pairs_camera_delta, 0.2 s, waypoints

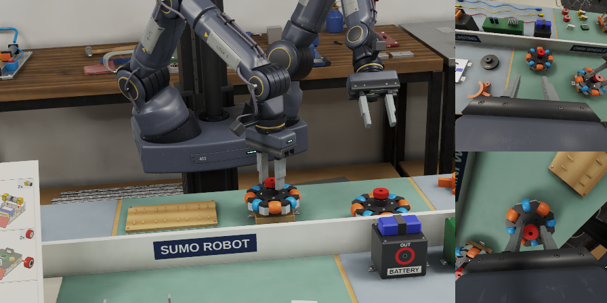R 96 64 1556, 5 93 37, -66 -25 71, 39. L 341 -68 1595, 8 88 -47, -100 7 -4, 45. Base. Camera 717, -5 -93 -37

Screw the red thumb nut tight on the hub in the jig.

R: position x=+0 y=+0 z=+0 rotation rx=-1.3 ry=-29.2 rz=-11.8 | L: position x=+0 y=+0 z=+0 | base forward=+0 left=+0 turn_left=+0.0
